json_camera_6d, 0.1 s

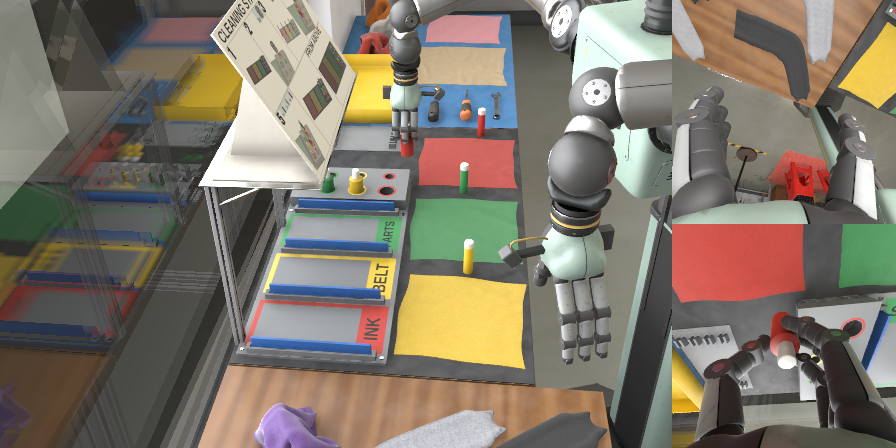R 181 -231 1971, 7 82 57, -17 58 -80, 29, tips 0 -23 144, 23 6 146, 0 23 147, -23 4 145. L 306 118 1042, 7 81 58, -17 -56 81, 126, tips 0 76 145, 23 -74 147, 0 -74 147, -23 -74 147. Base. Camera 1097, -7 -81 -58
{"right": {"position": [0.181, -0.231, 1.971], "rotation": [0.983, 0.045, -0.177, -0.170, 0.577, -0.799], "gripper": 0.029, "thumb": [0.000, -0.023, 0.144], "index": [0.023, 0.006, 0.146], "middle": [0.000, 0.023, 0.147], "ring": [-0.023, 0.004, 0.145]}, "left": {"position": [0.306, 0.118, 1.042], "rotation": [-0.984, 0.151, -0.096, -0.166, -0.565, 0.809], "gripper": 0.126, "thumb": [0.000, 0.076, 0.145], "index": [0.023, -0.074, 0.147], "middle": [0.000, -0.074, 0.147], "ring": [-0.023, -0.074, 0.147]}, "base": [0.000, 0.000, 0.000]}

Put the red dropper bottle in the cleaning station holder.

{"right": {"position": [0.169, -0.214, 1.949], "rotation": [0.983, 0.044, -0.177, -0.170, 0.576, -0.800], "gripper": 0.014, "thumb": [0.000, -0.015, 0.141], "index": [0.023, 0.002, 0.144], "middle": [0.000, 0.015, 0.145], "ring": [-0.023, 0.002, 0.144]}, "left": {"position": [0.306, 0.118, 1.042], "rotation": [-0.984, 0.151, -0.096, -0.166, -0.565, 0.808], "gripper": 0.126, "thumb": [0.000, 0.076, 0.145], "index": [0.023, -0.074, 0.147], "middle": [0.000, -0.074, 0.147], "ring": [-0.023, -0.074, 0.147]}, "base": [0.000, 0.000, 0.000]}
